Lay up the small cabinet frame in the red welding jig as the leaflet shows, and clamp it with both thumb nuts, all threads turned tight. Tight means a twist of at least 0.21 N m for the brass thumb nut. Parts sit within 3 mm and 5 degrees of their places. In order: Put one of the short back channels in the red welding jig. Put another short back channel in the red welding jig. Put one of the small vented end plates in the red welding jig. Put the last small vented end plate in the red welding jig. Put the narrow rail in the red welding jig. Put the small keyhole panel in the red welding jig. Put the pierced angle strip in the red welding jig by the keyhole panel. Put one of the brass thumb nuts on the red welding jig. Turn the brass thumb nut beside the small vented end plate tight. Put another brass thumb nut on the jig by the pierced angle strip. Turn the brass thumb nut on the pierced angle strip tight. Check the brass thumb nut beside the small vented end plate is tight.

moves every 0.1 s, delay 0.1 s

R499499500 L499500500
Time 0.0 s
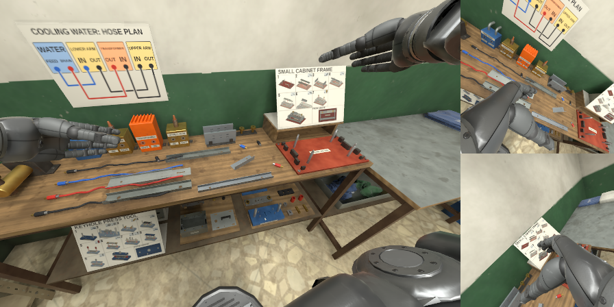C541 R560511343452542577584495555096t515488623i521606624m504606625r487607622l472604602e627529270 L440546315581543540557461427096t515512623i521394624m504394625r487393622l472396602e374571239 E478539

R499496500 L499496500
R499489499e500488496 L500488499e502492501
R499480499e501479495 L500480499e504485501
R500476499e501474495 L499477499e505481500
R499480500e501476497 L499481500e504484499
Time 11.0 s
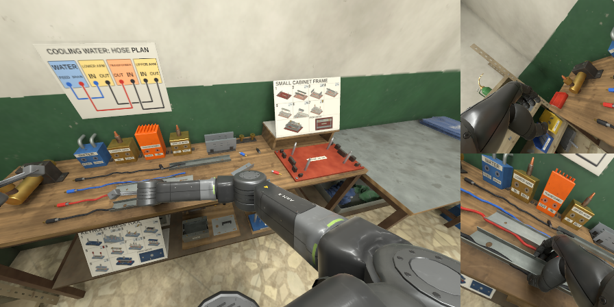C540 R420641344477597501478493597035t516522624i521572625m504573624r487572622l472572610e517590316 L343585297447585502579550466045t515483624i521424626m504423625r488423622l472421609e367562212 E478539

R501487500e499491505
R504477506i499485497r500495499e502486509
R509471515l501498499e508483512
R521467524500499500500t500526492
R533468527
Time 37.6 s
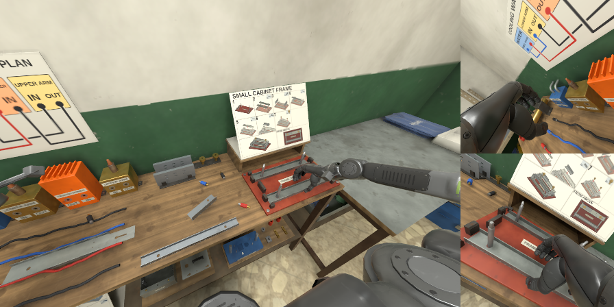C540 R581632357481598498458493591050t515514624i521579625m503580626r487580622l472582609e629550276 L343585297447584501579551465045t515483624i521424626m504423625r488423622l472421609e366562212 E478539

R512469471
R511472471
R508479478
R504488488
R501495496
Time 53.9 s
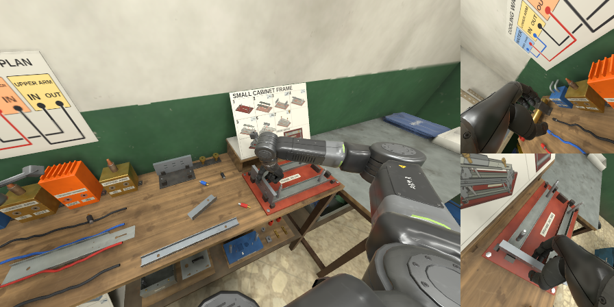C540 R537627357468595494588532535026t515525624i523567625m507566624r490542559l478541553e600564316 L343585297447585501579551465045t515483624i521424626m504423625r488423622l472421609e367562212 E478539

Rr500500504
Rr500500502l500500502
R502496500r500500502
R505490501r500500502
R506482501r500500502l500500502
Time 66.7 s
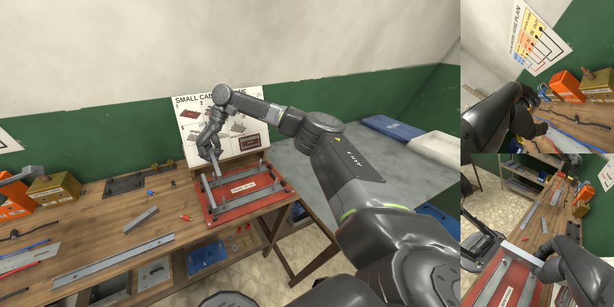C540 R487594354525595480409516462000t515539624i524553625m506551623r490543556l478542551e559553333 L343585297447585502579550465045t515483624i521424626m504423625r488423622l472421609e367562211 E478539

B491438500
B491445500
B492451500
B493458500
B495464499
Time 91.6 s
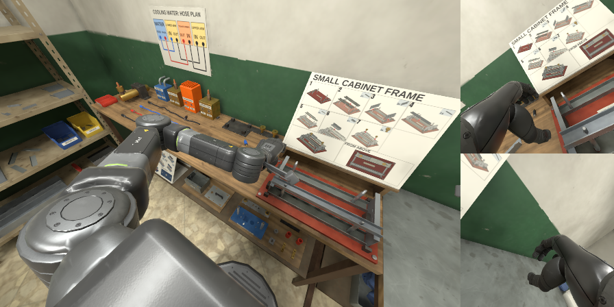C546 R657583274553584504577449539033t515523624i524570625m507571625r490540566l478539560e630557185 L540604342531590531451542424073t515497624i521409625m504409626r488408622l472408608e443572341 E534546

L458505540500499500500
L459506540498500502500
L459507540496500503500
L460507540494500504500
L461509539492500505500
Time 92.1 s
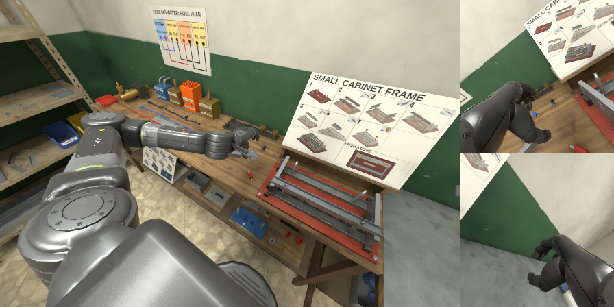C546 R657583274554584504577449539033t515523624i524570625m507571625r490540566l478539560e630556185 L519607362528592528450539422073t515497624i521409625m504409626r488408622l472408608e416564333 E534546

L461510540491501506500
L461513540490501508500
L462516539489501509500
L466519536489501509500e500492501
L471522530489501508500
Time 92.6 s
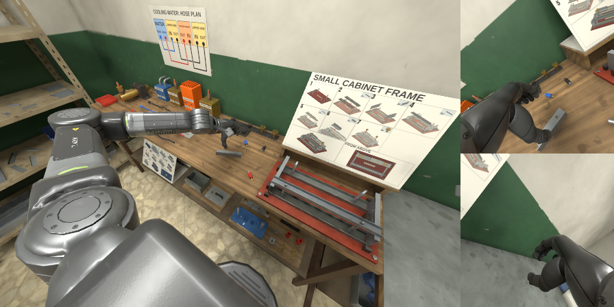C546 R657583274554584504577449539033t515523624i524570625m507571625r490540566l478539560e630556185 L499615381516598511446518418073t515497624i521409625m504409626r488408622l472408608e406558327 E534546

L481520520491501506500
L490518510494501504500
L496510504498500503500
hold
hold
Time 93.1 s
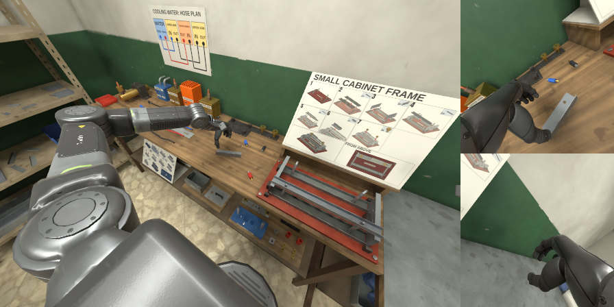C546 R657583274554584504577449539033t515523624i524570625m507571625r490540566l478539560e630556185 L492623389508600500444504417073t515497624i521409625m504409626r488408622l472408608e409557328 E534546

hold
hold
hold
L501499499
hold
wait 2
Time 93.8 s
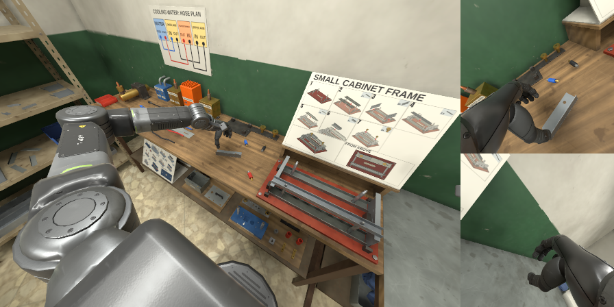C546 R657583274554584504577449539033t515523624i524570625m507571625r490540566l478539560e630556185 L492623389508600500444504417073t515497624i521409625m504409626r488408622l472408608e409558329 E534546

hold
B500504500
B500511500
B500520500
B500528501
L497501502 B500536501
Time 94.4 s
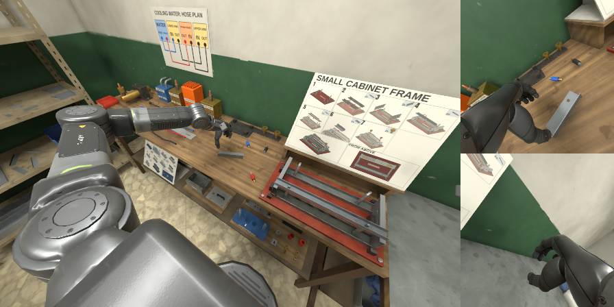C546 R656583274553585504577449538033t515523624i524570625m507571625r490540566l478539560e630557185 L492623389507600500444504417073t515497624i521409625m504409626r488408622l472408608e409558329 E534546

B500543501
B500549500
B500554501
B499559501
B499563501
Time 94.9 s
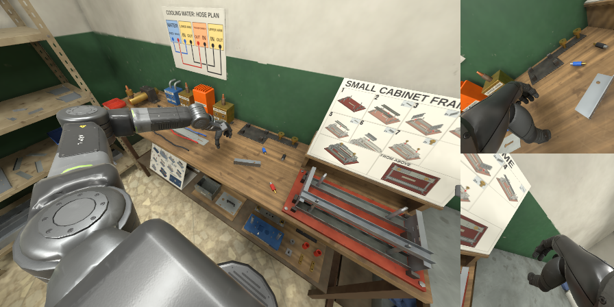C546 R656583274553584504577449539033t515523624i524570625m507571625r490540566l478539560e632556183 L492623389507600500444504417073t515497624i521409625m504409626r488408622l472408608e411558328 E534546

B500564501
B500566501
B500565501
B500565501
B500564501
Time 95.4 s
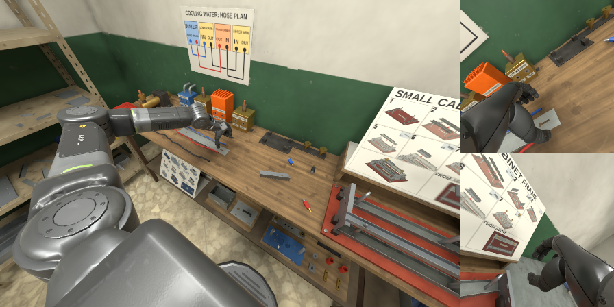C546 R657583274554584504577449539033t515523624i524570625m507571625r490540566l478539560e633556182 L493623389508600500444504417073t515497624i521409625m504409626r488408622l472408608e413558327 E534546

B499560501
B499556501
B500550501
L502498498500500500500 B500545501
B500539501
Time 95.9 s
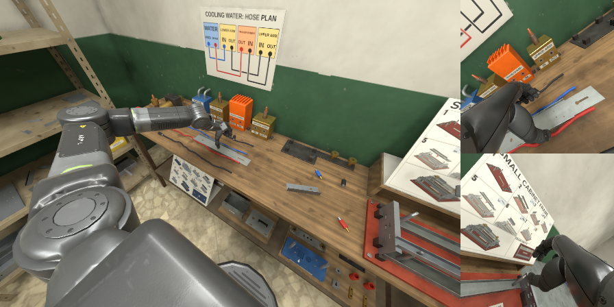C546 R657583274554584504577449539033t515523624i524570625m507571625r490540566l478539560e633556183 L493623389508600500444504417073t515497624i521409625m504409626r488408622l472408608e412558327 E534546

B500531501
L501498498 B500523500
B500514500
B500507500
hold
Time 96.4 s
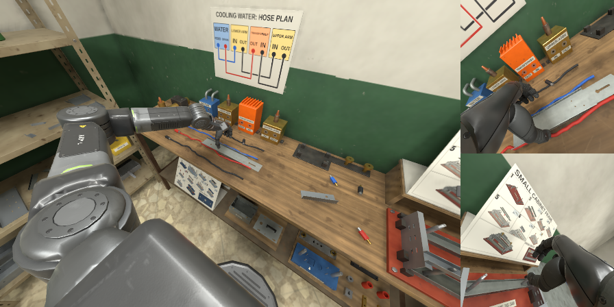C546 R657583273554584504577449539033t515523624i524570625m507571625r490540566l478539560e631556183 L493623388508600499444504417073t515497624i521409625m504409626r488408622l472408608e411558328 E534546

hold
hold
hold
R499499500 L505503497
L510508495
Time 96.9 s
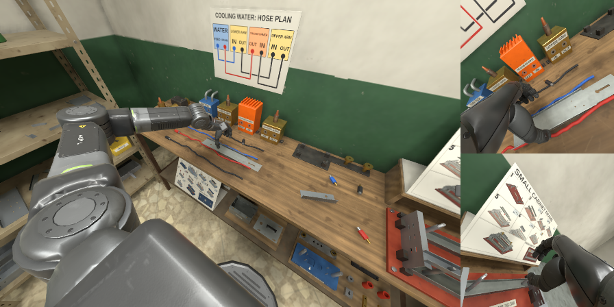C546 R657583274554584504577449539033t515523624i524570625m507571625r490540566l478539560e630556185 L492623389508600500444504417073t515497624i521409625m504409626r488408622l472408608e409558329 E534546

L511519495500501500500
L507529497
L503529498
L501522499
L500516499
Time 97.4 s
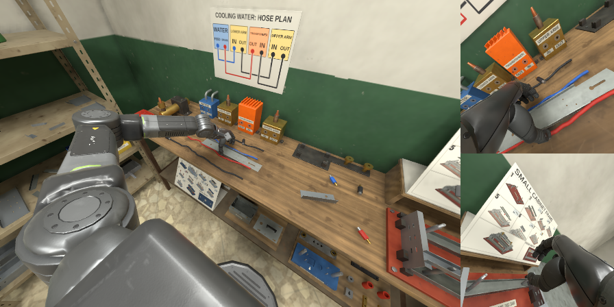C546 R657583274554584504577449539033t515523624i524570625m507571625r490540566l478539560e630556185 L496634387508600499443504418073t515497624i521409625m504409626r488408622l472408608e413561331 E534546

L500513499
L500507499
hold
hold
Lt500493500i500506500m500505499r500505500l500509501
hold
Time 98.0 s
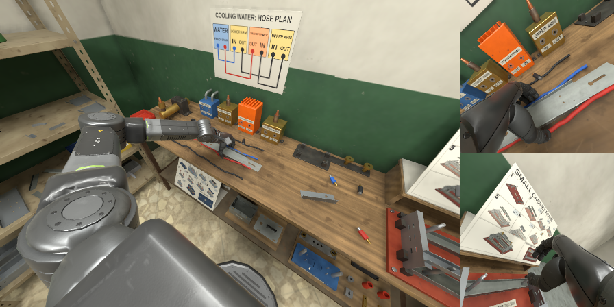C546 R657583274554584504577449539033t515523624i524570625m507571625r490540566l478539560e630556185 L496639387508600499443504418073t515497624i521409625m504409626r488408622l472408608e414564331 E534546

Lt500493500i500506500m500505500r500505500l500508501
Lt500494500i500506500m500505500r500505500l500507500
Lt500494500i500506500m500505500r500505500l500506500
Li500505500m500505500r500505500l500506500
Lt500495500i499500500m500505500r500505500l500506500
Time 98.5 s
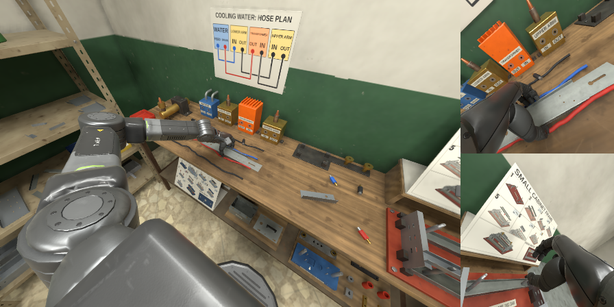C546 R657583274554584504577449539033t515523624i524570625m507571625r490540566l478539560e630556185 L496639387508600499443504418056t515489624i521419625m504417625r488417622l472422609e414564331 E534546

Lt500500501i500499500m500505500r500505500l500506500
L500500499t500495500i500503500m501500500r500502500l500497500
Lt501487499i500507500m500501500
Lt502479497i500511499m500503499r500502499
Lt502479497m500505499
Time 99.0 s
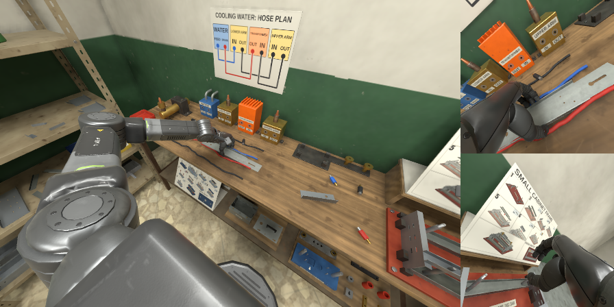C546 R657583274554584504577449539033t515523624i524570625m507571625r490540566l478539560e630556185 L496639387508600499443504418053t515488624i521420625m504420625r488420622l472424609e414564331 E534546

L500496500t502478497i500512499m500507499l500501500
L500489500r500503500
L504478498500499499500
L511469493500498499500t500479496i499513498
L522465486500497500500
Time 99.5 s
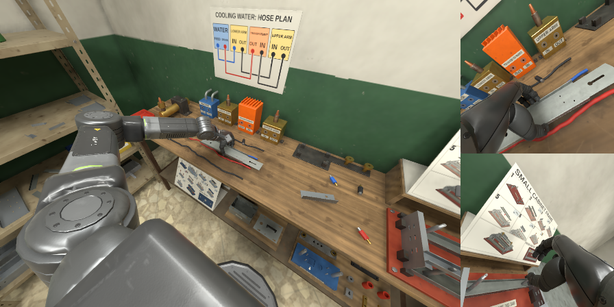C546 R657583274554584504577449539033t515523624i524570625m507571625r490540566l478539560e630556184 L497634386508600499444504417051t516486624i521420626m504420625r487420622l472424609e414563331 E534546

L534468479501497500500e513493509
L543473474500496500500
L547478472500496500500
L548482471500496500500
L548484470500496500500
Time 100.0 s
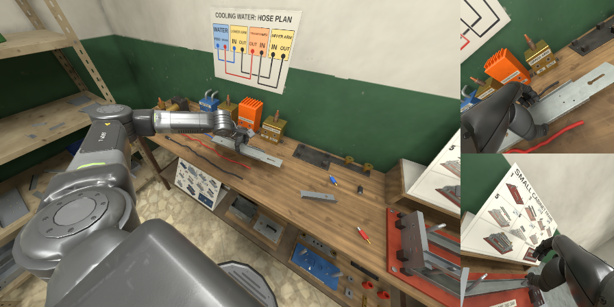C546 R657583274554584504577449539033t515523624i524570625m507571625r490540566l478539560e630556185 L516621375508600500450504414051t515486624i521421626m504420625r487420622l472424609e421561336 E534546

L548485470500496500500
L548486470500496500500e548500514
L548487470500496500500
L548488470500496500500
L547489470500496500500
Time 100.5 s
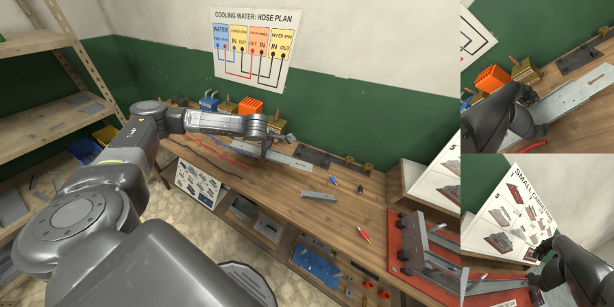C546 R657583274554584504577449539033t515523624i524570625m507571625r490540566l478539560e630556184 L540614361508600500456504410051t515486624i521421626m504420625r487420622l472424609e443562343 E534546

L549489469500496500500e558500501
L548489471500495500500e558497497
L547490471500495500500e558497493
L547490470500496500500e559499488
L548490469501496500500e558498484
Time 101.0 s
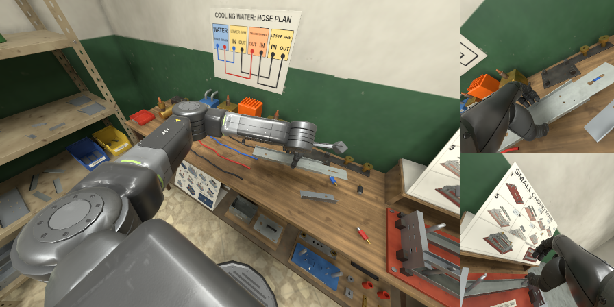C546 R657583274554584504577449539033t515523624i524570625m507571625r490540566l478539560e629556184 L565611346508600501464504407051t515486624i521421626m504420625r487420622l472424609e472562343 E534546

L547489471501496499500e554496481
L543491473500496499500e551496478
L535492478500497500500e542496479
L524493484500498500500
L513495490t499479496i500512498
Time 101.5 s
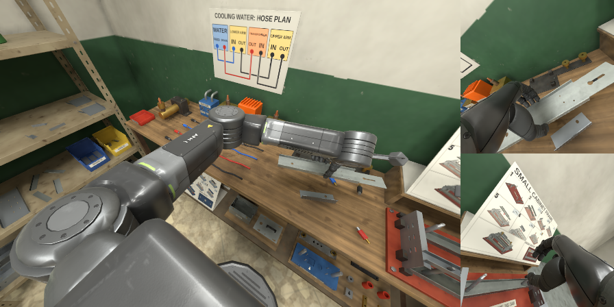C546 R656583274553584504577449538033t515523624i524570625m507571625r490540566l478539560e629556185 L587607333507600502469504405051t515486624i521421626m504420625r487420622l472424609e497561333 E534546

L504496497
hold
hold
hold
L499498499
hold
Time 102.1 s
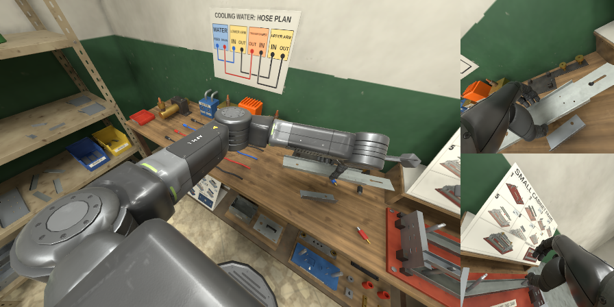C546 R656583274554584504577449539033t515523624i524570625m507571625r490540566l478539560e629556185 L589606331508600502470504405051t514487624i521421625m504420625r487420622l472424609e502561331 E534546

L498498499
hold
L497498500
hold
Lt501478497
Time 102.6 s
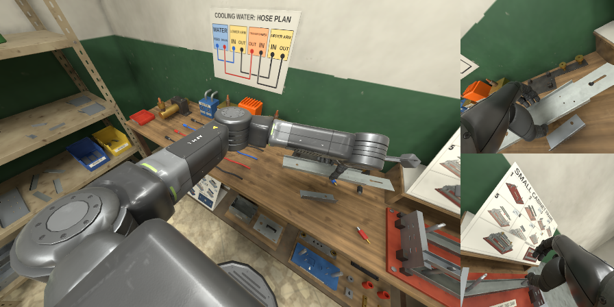C546 R656583274553584504577449539033t515523624i524570625m507571625r490540566l478539560e629556185 L589606331508600502470504405051t514487624i521421625m504420625r487420622l472424609e501561331 E534546

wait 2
B501495496
B503486489
B505475481
B507465474
B509457467
